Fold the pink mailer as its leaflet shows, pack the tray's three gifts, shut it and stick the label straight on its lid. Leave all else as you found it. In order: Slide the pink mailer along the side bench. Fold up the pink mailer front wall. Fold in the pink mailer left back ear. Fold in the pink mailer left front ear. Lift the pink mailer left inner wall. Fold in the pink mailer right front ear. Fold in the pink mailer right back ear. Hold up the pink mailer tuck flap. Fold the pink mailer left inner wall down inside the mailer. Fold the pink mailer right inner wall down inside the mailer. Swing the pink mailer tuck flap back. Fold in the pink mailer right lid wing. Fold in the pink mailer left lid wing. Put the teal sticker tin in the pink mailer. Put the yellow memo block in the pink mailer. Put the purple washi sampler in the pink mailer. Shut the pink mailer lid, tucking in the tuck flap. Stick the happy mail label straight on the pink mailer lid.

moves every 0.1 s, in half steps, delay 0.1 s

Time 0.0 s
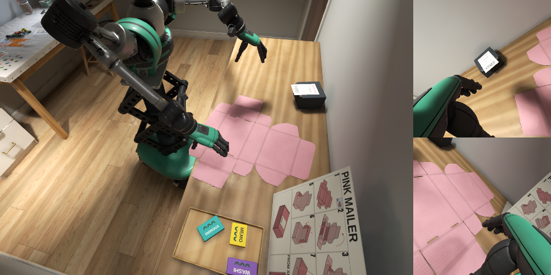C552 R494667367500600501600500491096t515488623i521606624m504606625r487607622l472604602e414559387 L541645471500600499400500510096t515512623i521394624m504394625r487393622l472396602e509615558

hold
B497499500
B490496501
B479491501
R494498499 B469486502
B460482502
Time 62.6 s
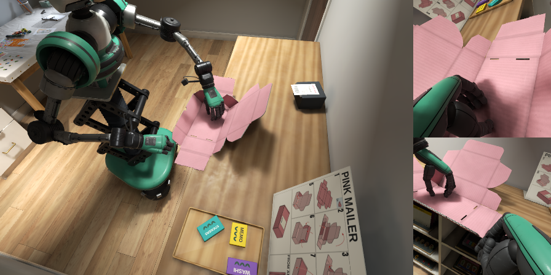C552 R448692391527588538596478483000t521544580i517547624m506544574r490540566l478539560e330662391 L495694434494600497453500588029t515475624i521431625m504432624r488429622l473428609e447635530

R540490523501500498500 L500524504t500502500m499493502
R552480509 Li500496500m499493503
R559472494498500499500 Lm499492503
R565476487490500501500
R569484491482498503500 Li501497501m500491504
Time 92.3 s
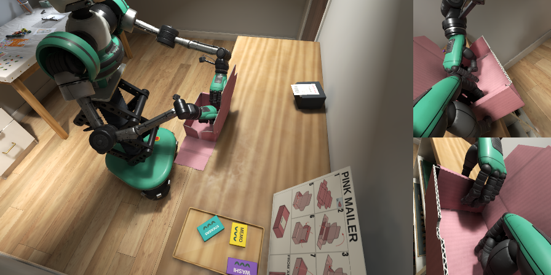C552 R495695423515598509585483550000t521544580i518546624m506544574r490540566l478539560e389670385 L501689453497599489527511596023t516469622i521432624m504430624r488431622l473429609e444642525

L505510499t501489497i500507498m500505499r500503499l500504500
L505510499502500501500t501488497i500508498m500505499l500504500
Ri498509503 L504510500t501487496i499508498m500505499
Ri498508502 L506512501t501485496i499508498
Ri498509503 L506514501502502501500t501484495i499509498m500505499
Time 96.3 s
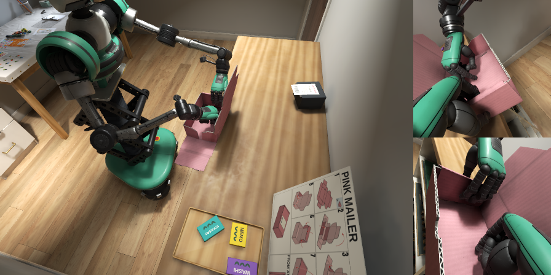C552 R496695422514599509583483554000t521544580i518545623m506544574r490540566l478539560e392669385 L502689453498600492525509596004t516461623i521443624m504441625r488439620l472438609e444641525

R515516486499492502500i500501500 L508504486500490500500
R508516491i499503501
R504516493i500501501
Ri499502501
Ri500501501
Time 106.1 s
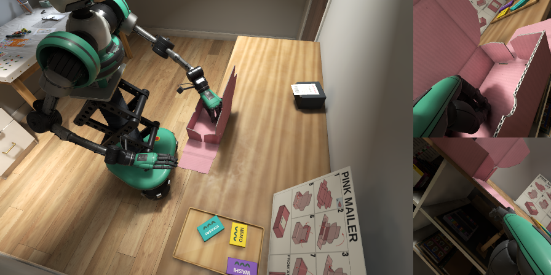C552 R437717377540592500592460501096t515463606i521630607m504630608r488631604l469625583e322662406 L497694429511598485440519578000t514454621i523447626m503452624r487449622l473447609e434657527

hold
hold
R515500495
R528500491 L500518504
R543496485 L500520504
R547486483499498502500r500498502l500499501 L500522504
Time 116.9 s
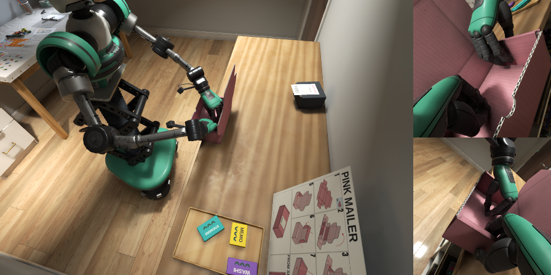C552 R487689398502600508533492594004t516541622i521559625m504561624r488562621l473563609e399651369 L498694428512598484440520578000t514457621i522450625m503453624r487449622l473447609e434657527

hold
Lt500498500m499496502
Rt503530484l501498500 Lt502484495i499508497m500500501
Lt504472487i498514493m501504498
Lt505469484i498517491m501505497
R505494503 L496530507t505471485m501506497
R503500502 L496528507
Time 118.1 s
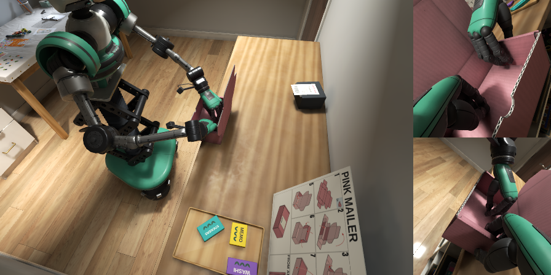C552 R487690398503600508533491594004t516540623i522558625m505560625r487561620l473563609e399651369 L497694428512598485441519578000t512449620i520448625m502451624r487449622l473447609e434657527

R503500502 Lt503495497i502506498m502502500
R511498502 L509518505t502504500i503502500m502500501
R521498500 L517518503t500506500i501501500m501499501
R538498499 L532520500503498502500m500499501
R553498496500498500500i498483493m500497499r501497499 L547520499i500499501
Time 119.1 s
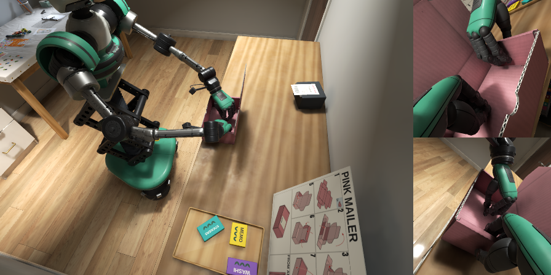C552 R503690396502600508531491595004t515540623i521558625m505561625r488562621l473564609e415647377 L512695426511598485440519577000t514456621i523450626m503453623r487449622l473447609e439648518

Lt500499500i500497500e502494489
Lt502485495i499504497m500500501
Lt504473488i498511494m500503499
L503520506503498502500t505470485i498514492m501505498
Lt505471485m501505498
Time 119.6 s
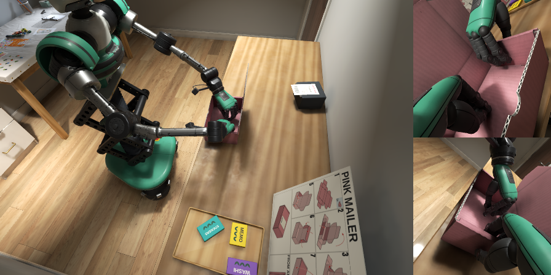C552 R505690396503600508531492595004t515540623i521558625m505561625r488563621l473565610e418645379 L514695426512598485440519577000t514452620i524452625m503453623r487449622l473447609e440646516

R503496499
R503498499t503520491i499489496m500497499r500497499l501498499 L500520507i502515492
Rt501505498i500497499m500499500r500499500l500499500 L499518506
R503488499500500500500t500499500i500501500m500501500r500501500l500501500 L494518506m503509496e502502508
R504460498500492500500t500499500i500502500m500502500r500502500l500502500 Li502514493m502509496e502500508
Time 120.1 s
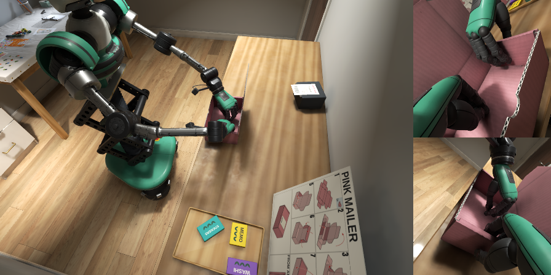C552 R505690396503600508531492595006t515539623i521558626m505561625r488563621l473565609e418645379 L514694426512598486439519577000t511449620i518451624m502449624r487449622l473447609e440646516

R503432495500488500500t500499500i500502500m500502500r500502500l500502500 L495518504t505483491i502509496m502507498
R497426485496490502500t500498500i500502500m500503500r500503500l500503500 Lt504492495i503505498m501505499
R491446476494494503500t500493500i500505500m500505500r500506500l499505500 Lt503500499i504500501m502502501
R493480480t500492501i499504499m500505500r500504500l499502500 Lt500508501i501496502m501501501
R497506489t500493501i499503499r500502500 Li501496502
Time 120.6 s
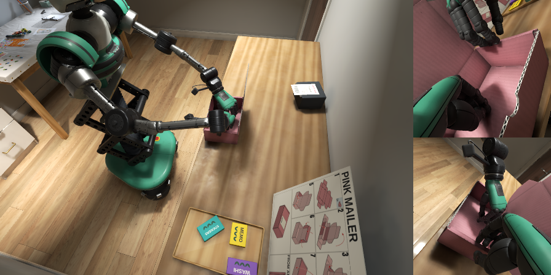C552 R504676393502600505524494597019t515533623i521565626m505567625r488569621l472570609e420639377 L514694426512598486439519577000t513450620i523451625m503449625r487449622l473447609e441645517

R501514498t500496501i500501500m499500500r500498500l500498500
Rm499499500r500497500 Lm500500501
Rm499498500 Li501496501
Rt500499500i500499500m500499501 Lt499504501
Rm500499501
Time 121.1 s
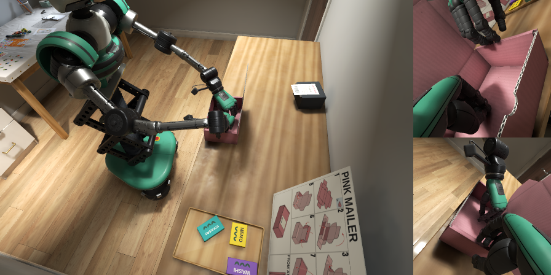C552 R504676393502600506524494597023t515529624i521566626m504566625r488567621l473568609e420639377 L514694426512598486439519577000t513453620i523450625m503449625r487449622l473447609e441645517

hold
R501502498 L498520503
R501492498m500500501 L501520503e502498501
R501480498501502503500 Le504494500
R502468497502506504500t500497500i500503500m500503500r500503500l500503500 L501522503m500500501
R500464493505514507500t500496500i500504500m500504499r500504501l500504500
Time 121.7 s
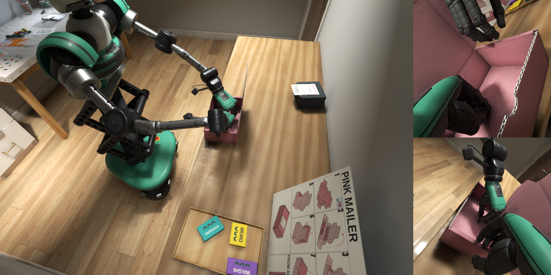C552 R504673392500600506526494596024t515528624i521566626m504566626r488567621l473569609e420638377 L514694426512598485439519577000t513454620i523450625m503450625r487449622l473447609e442644517

R498466487507524511500
R497470482512532516500 L500522504
R498470480512534519500
R497470482514534520500e488490484
R497470482512536519500
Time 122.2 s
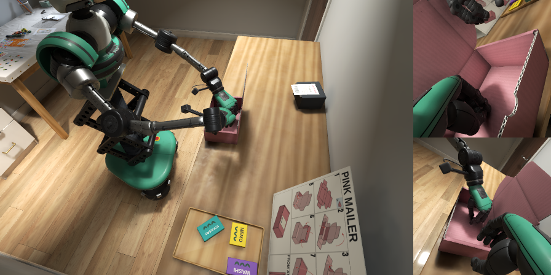C552 R502665390491599515547491588031t515524624i521570626m504570625r488570622l473572609e419637374 L514694426512598485439519577000t513454620i523450625m503450624r487449622l473447609e442644517

R495470481512536519500
R497472482512534519500
R502470480515534518500
R508470482519534515500
R517470482520534514500 Lt500503500
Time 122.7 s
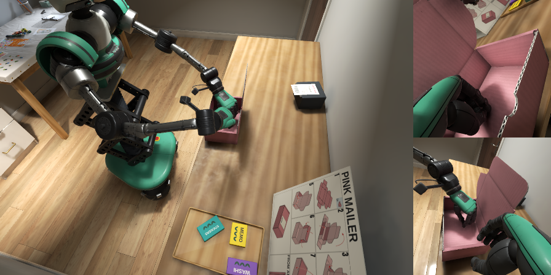C552 R501657386483594531573491568031t515524624i521570626m504570625r488570622l473572609e416636371 L514694426512598485439519577000t513454620i523450625m503450624r487449622l473447609e441644517

R524472482523532513500
R529472482524530511500
R531472483526530510500
R530472485526532510500 Lt499502501i500497501
R530472485525532512500
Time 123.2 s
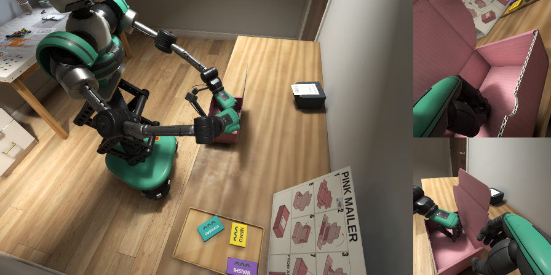C552 R507648382486582556590487541031t515524624i521570626m504570625r488570622l473572609e418633371 L514694426512598485439519577000t513456619i523450625m503450624r487449622l473447609e441644517

R528472484524532511500 Lt499501501
R528472484524532511500
R528472484524532511500
R530472485526532510500 Li500499501
R530472485526530510500 L500522504
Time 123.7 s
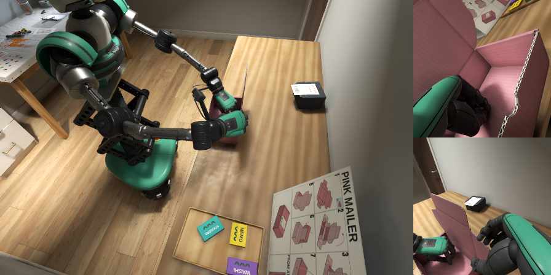C552 R513640379495569573598490515031t515524624i521570626m504570625r488570622l473572609e418632371 L514694426512598485439519577000t513455620i523449626m503450624r487449622l473447609e441644517

R528472484525530512500
R527472485524532511500
R528474488524532511500
R527482506520526509500 Li500499500
R526490524517520507500
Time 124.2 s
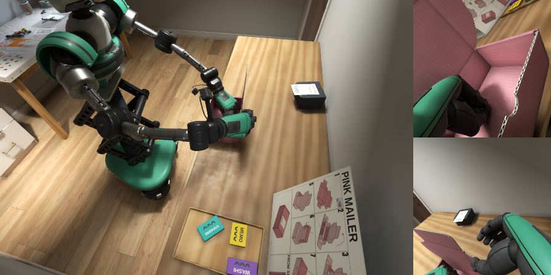C552 R520632377512550586599500486031t515524624i521570626m504570625r488570622l473572609e417633371 L514694426512598485439519577000t513456620i523450626m503450624r487449622l473447609e441644517

R522504542511512504500
R517510547e492520502
R511510534e493512500
hold
Li499500500
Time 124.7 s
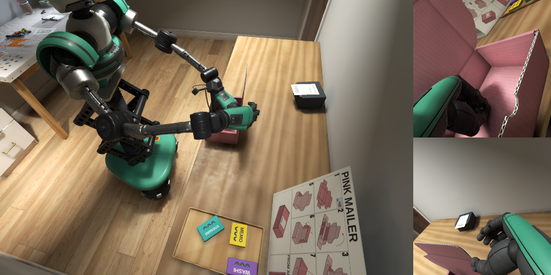C552 R524632385516546587598503481031t515524624i521570626m504570625r488570622l473572609e416637371 L514694426512598485439519577000t513456620i523449626m503450624r487449622l473447609e442644517

hold
hold
Li500501500
Li500501500
R505506499
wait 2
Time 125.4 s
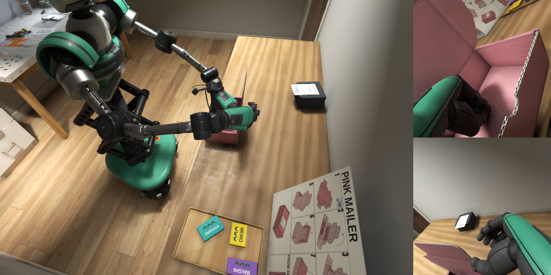C552 R524633385516546587598503481031t515524624i521570626m504570625r488570622l473572609e416637371 L514694426512598485439519577000t513456620i522450626m503450624r487449622l473447609e442644517

hold
R505502512t500503500i500496500m500498500r500496500l500497500 L500524504e500498500
R506502526t500506500i500494500m500496500r500494500l500495500 L500526504e502496501
R510502547498500499500i500494500m500496500 Le500498500
R512502560t500505500i500496500m500496500r500496499l500495500
R513502570498500499500m500496500
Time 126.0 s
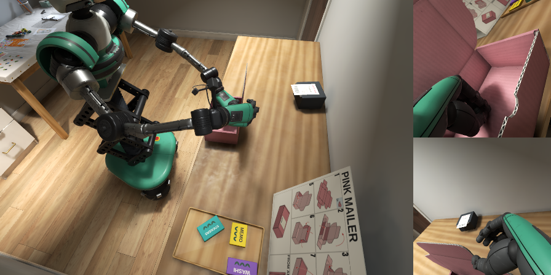C552 R524633390516547587598502481022t515529624i521564626m504567625r488565622l473568609e416639372 L514694426512598485439519577000t513456620i522450625m503451624r487449622l473447609e442643517

R511502569499500497500t501505499i500496499m500499500
R509502556t500501500i500499500m500499500
R508502539t500503499i500498499
R507502520t501508498i500496499m500498500
Rt500499500i500501500 Li499500500
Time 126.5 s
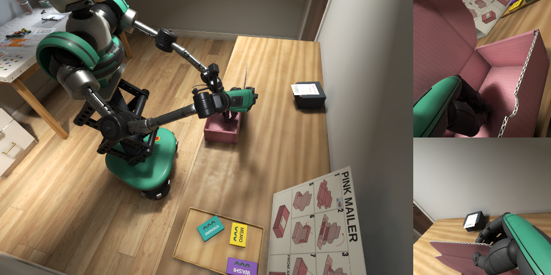C552 R526632405517547586598500480015t515533624i521561625m504564625r488563621l473565609e416643375 L514694426512598485439519577000t513456620i522450625m503451624r487449622l473447609e442642517

Lt500501500
Rt499497502i500500501m500498501r500498500l500497500
Rt500502501i500496500m500496500r500496500l500494500
Rm500495500
Rt500505500i500495500m500494500r500496500l500494500
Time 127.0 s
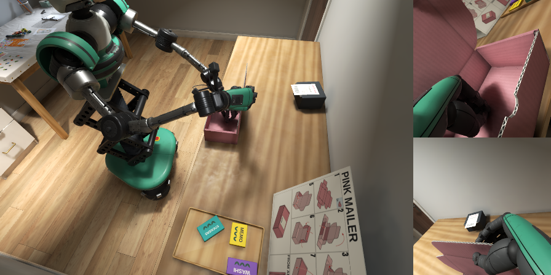C552 R526632406517547587598500481012t515534625i521559625m504561626r488562621l473562609e416643375 L514694426512598485439519577000t513457620i521450626m503451624r487449622l473447609e442642517

Rt500505500i500496500m500495500r500496500l500494500
Rt500505500i500496500m500495500r500496500l500494500
Rt500505500i500495500m500495500r500496500
R500502500498500492500t500507498i499496499m500498499r500493500l500496500
R496504500496500484500t502521491i499490495m500495497
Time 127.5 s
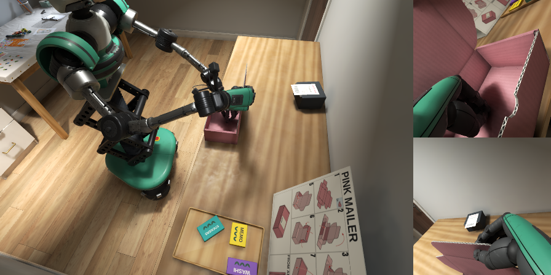C552 R526632406517547587598500481000t515539625i521554626m504554626r488555621l473554610e416643375 L514694426512598485439519577000t513457620i521450626m503451624r487449622l473447609e442642517

R490506501494500474500t504533482i498484491m501492494
R487506502494500467500t505535481i499482491m501491495r501495498l500498499
R483508502494500462500t504533482i500479491m501490495r501494497l501497499
R483510502493500459500i503478490
R485510503493498459500t503531483r500496498
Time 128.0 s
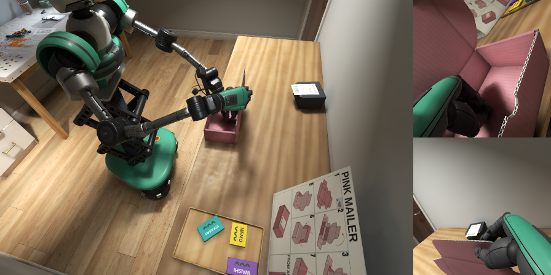C552 R523633406528546584595477481000t516543623i517555625m504553625r488551621l473550609e409650375 L514694426512598485439519577000t513457620i521450626m503451624r487449622l473447609e442642517

R486512504493498459500i500477489r500498499
R486514504493498459500
R486516504493500459500
R489518503493500459500t499530483m500493496r500499500 Lt499500500
R491520504492498461500
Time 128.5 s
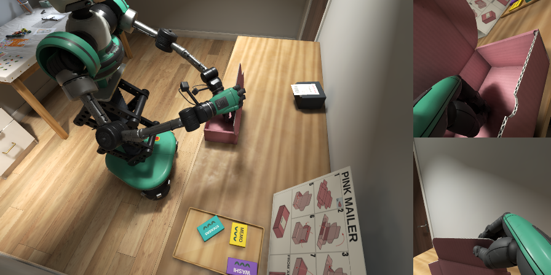C552 R519634407545538581579441484000t519544623i520556626m504551624r488548620l473548609e402663383 L514694426512598485439519577000t513457620i521450626m503451624r487449622l473447609e442642517

R493522505491498460500t497529484i499475488r500499500
R493526505491498460500
R495528504493500459500t496527485i499473487m501494497r500499500
R498530503493500464500
R501526503495500476500t494525486i499471486r500499500 Lt500499501
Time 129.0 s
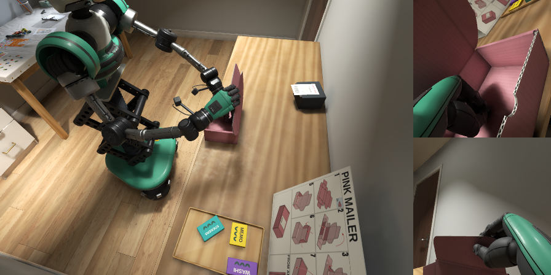C552 R515636407556525579554416489000t521546622i520558627m503551624r488547620l473548609e402670395 L514694426513598485439519577000t512457620i521449626m503450624r487449622l473447609e442642517

R506522501
Rt492524487r500499499
hold
hold
R510530503496498486500t491524486m501493496 L501528505t501486494i499508496m501503499
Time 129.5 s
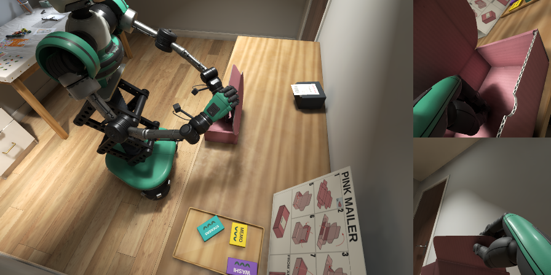C552 R515637407558522578547412490000t521546622i521558627m503551624r488546619l473548609e402670396 L514694426513598485439519577000t513456621i521449626m503450624r487449622l473447609e442643517

R508542502494498471500 L503530506t504474487i498515492m501507497e499498497
R507548504491498463500t489524486i498470485e522496526 Lt505470484i498518490m501509496e501498498
R507546504491498463500t500528484i499475489e520492509 Lt505472486i497518491
R506542501491498463500e524488502 Lt504480489i496513493m502508497
R506538501492500466500i498477490m501489495r502493497e528484507 Lt505484491
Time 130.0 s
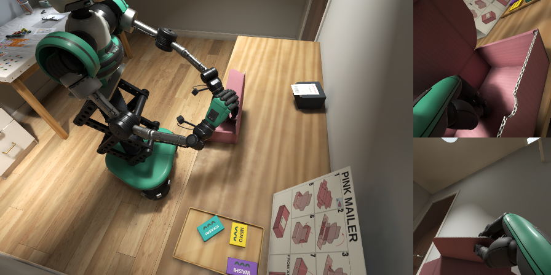C552 R514642408562510578521402496000t520546622i520558627m503555625r487551622l473550609e406669400 L514695426513598485439520577000t513442616i521454623m502451623r487449622l473447609e443642517

R506532501495500476500
R508526502499498490500t499521489i499482493m501491496r502494498 Lt506484491
R510516503500498507500t499508497i497493498m501497499r500498499l500499500 Lt504491495i500508495m502506498
R510508503503498523500t499500500i497501500m501501500r499500500l499500500 Lt503498500i500504497m502504499
R510500503507498536500t499499500i499502500m500501500r499501499l500501500 Lt501506504i500499499m502501500
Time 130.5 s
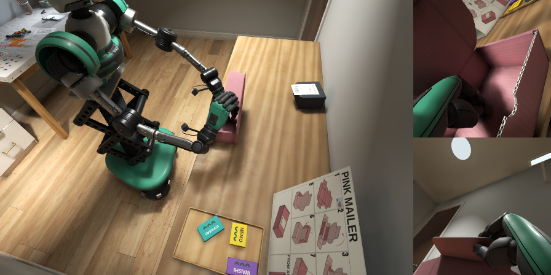C552 R514644407563504577507400499000t521546623i521559627m503556626r487553622l473551610e411667401 L514695426513598485440520577000t514441617i523454622m502451623r487449622l473447609e443641517

R511494504508498542500t499499499m500501499r500501499 Lt499514507i499494502m501499502
R512492503509500544500t499498499i499502499m500501499r501501499l500500499
R512490500509500544500t499494500i499504499m500504499r501505500l499508500 Li501496502
R512486495507500543500t497486502i500508498m500510499r501508499l499516500 Lt498513505
R512484495508500542500t496483502i500510498m501512500r501513500l500517500e479488451 Lt498513504
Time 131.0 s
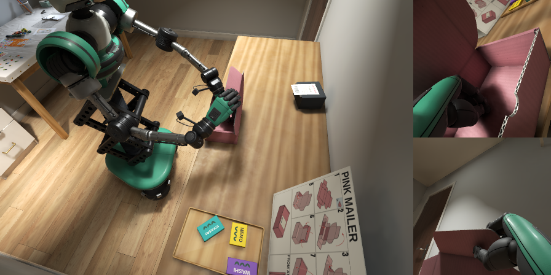C552 R516641408558521579544410492010t519539623i520565626m503562625r487559622l472559610e403669396 L514695426513598485439519577000t514442618i523452623m503451623r487449622l473447609e443641517

R513486494508502542500t496486501i501507499r500512500 Lt497513504i502497502
R513486489507502541500t497495500i501498500m501500500r500504500l500503499 Lt497513504i502496503
R509486473508500539500t499494500i501500500m500502500r500505500l500505500 Lt496513504i502496503
R503484451507500536500t499492500i500504500m500506500r500507500l500508500 Lm500499502
R496484419506500533500i500506500m500507500 Li502495503
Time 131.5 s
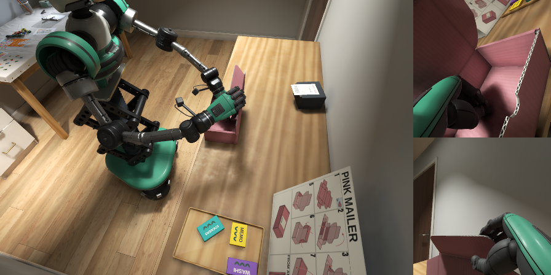C552 R517638404549533581569428487029t515525624i521570625m504569625r487569621l473571609e400665384 L515695426512598485439520577000t514444618i523452624m504452624r487449622l473447609e443641517

R491482398504502530500 Lt495511504
R490486404505502524500 Lt495511503i503495502
R492490429503500518500 Lm499498502
R499496462 Lt494511503
R502500485
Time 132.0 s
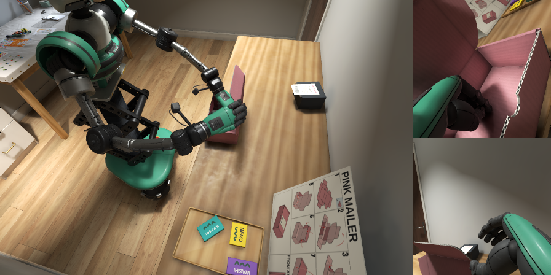C552 R514634384542539582582445485042t515519624i521575625m504575625r487576622l473577609e399655372 L515694426512598485439520577000t514446617i525452625m503453624r487449622l473447609e443641517

Lt494510503i503495501
hold
hold
R504510493500504507500t500497500i500502500m500502500r500503500l500503500 L497528505i503495502
R504518484503508515500 L500528504
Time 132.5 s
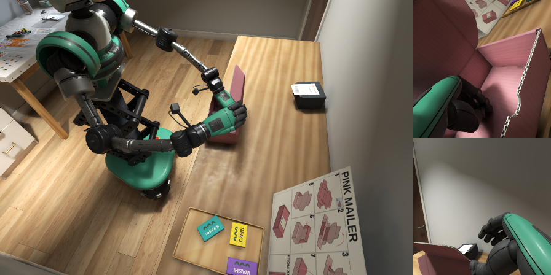C552 R514634383542540582582445485042t515519624i521575625m504575625r487576622l473577609e399654371 L515694426513598485439520577000t514447617i525452624m503454623r487449622l473447609e443641517

R506530473504512525500i500502500m500502500 Le502496497
R507538467504514533500 L500526504
R508544461504516537500e484468468
R507542460504516537500 L500526504
R507544460504516537500 L500526504
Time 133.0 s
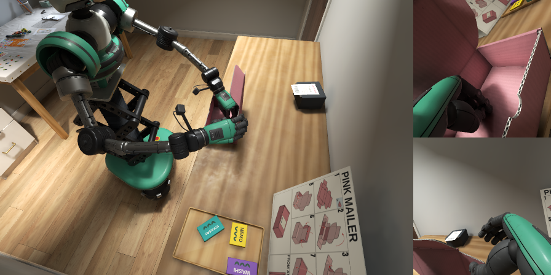C552 R515643375540548578591470472047t515516624i521577625m504578625r487578622l473580609e395648365 L515694426512598485439519577000t514447617i525453624m503454623r487449622l473447609e443640517

R508548466502516536500
R513566477500510528500
R517582491498504520500
R519590511497500512500
R517580526496498507500
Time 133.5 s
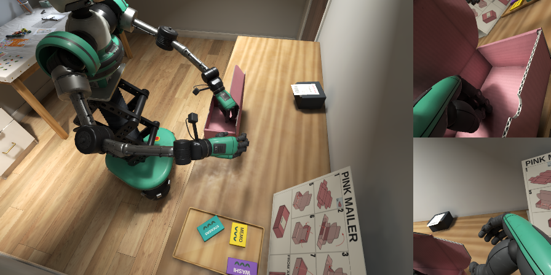C552 R517657371534555576593489466047t515516624i521577625m504578625r487579622l473580609e397646364 L515694426512598485439519577000t514447617i525453624m503454623r487449622l473447609e443640517

R511556545
R502530557
R482512552
R461508540500502500500
R449508533500506496500e426500472
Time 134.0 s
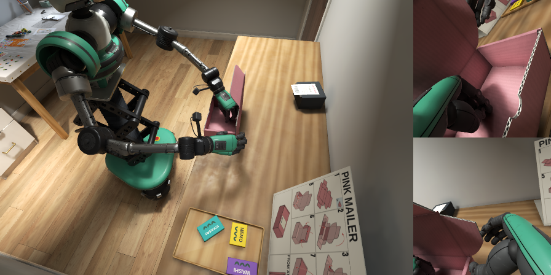C552 R515667382533557576594490466047t515516624i521577625m504578625r487579622l473580609e395651367 L515694426512598485439519577000t514447617i525453624m503454623r487449622l473447609e443640517

R447508536498512492500e418494469
R454508548497518489500 Lm499495503
R466506563497522485500e438504492
R483504573498522483500i501496500e458552533
R496500576498522480500e475598580
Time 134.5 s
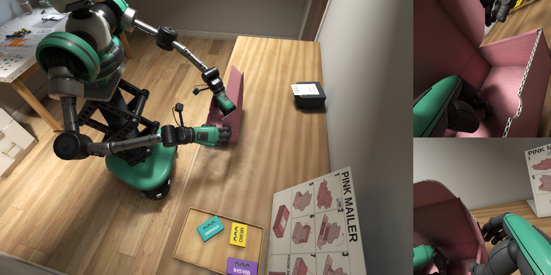C552 R504668393549555568587481454048t515516624i520581625m504578625r487579622l473580609e377650361 L515694426512598485439519577000t514448617i525453624m503454623r487449622l473447609e444640517

R515500571498526480500i501495500
R529500565498528480500i501495500
R546502556497528482500i501496500 Li502494502
R556504546496526484500
R562504533498520487500
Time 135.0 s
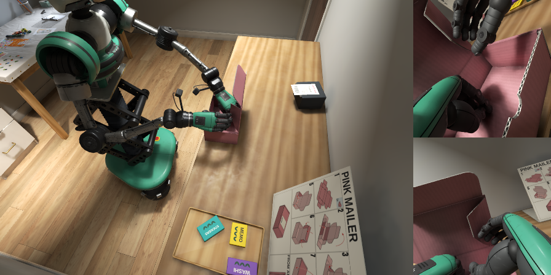C552 R510667408571546553570466437046t515516624i521575625m504578625r487579622l473580609e376674388 L515694426512598485439519577000t514447617i525453624m503454623r487449622l473447609e443640517

R557504521498514492500i500501500
R541504509
Ri500503500
R495504497501498503500
R473504491502494504500
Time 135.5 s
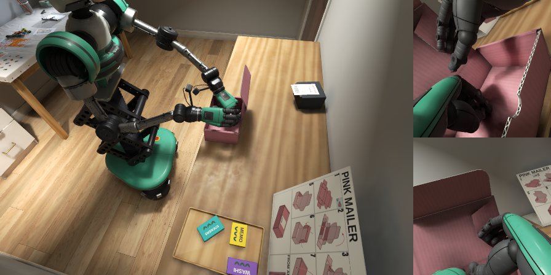C552 R518667411577543547563462432046t515516624i521576625m504577625r487579622l473580609e384679405 L515694426512598485439519577000t514447617i525452624m503454623r487449622l473447609e443640517

R458504481502486508500e461488436
R452504468504480514500i499502500e457470399
R455502458503476518500
R465504452503476518500
R478504455503480515500
